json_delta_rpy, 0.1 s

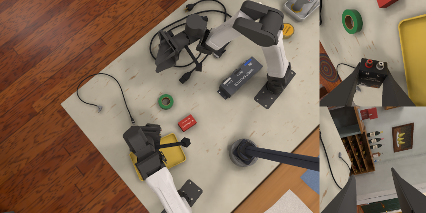R 424 -22 153, 30 95 4, 0 -4 100, 60. L 288 154 87, 49 -36 -79, -45 68 -59, 39. Camera 118 254 1070, 22 -17 -96, -76 -65 -5

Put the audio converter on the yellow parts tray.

{"right": {"grip": 0.79}, "left": {"position": {"x": -6.2, "y": 6.7, "z": -3.2}, "rotation": {"roll": 3.5, "pitch": 1.6, "yaw": 1.2}, "grip": 0.46}}
